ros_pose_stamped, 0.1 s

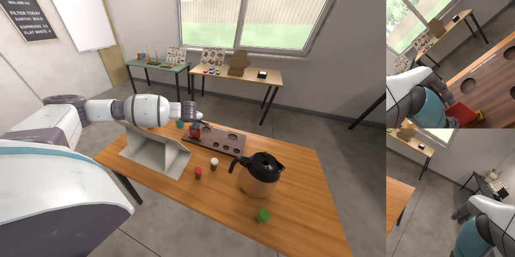R 482 -578 1299, 0 0 -100, 100 0 0, 119, tips 21 -14 152, 30 130 154, 6 130 155. L 660 431 908, 2 16 -99, -94 -33 -8, 21, tips 21 -37 153, 30 -79 154, 6 -79 154. Base. Head 39 41. Camera 182 53 1449, 58 48 -66, 64 -77 0
right_pose: {position: {x: 0.4825, y: -0.5782, z: 1.2993}, orientation: {x: -0.707, y: -0.707, z: -0.002, w: 0.000}}
right_gripper: {position: 0.1190}
right_thumb: {thumb_x: 0.0213, thumb_y: -0.0136, thumb_z: 0.1519}
right_index: {index_x: 0.0299, index_y: 0.1296, index_z: 0.1536}
right_middle: {middle_x: 0.0057, middle_y: 0.1303, middle_z: 0.1545}
left_pose: {position: {x: 0.6597, y: 0.4314, z: 0.9082}, orientation: {x: -0.814, y: 0.575, z: 0.035, w: 0.071}}
left_gripper: {position: 0.0212}
left_thumb: {thumb_x: 0.0208, thumb_y: -0.0375, thumb_z: 0.1534}
left_index: {index_x: 0.0303, index_y: -0.0789, index_z: 0.1544}
left_middle: {middle_x: 0.0055, middle_y: -0.0792, middle_z: 0.1544}
base: {forward: 0.0000, left: 0.0000, turn_left: 0.000}
head: {pan: 0.688, tilt: 0.723}

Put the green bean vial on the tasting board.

right_pose: {position: {x: 0.4825, y: -0.5781, z: 1.2991}, orientation: {x: -0.707, y: -0.707, z: -0.002, w: 0.000}}
left_gripper: {position: 0.0239}
left_thumb: {thumb_x: 0.0214, thumb_y: -0.0360, thumb_z: 0.1533}
left_index: {index_x: 0.0302, index_y: -0.0799, index_z: 0.1545}
left_middle: {middle_x: 0.0055, middle_y: -0.0798, middle_z: 0.1544}
base: {forward: 0.0001, left: 0.0001, turn_left: 0.000}
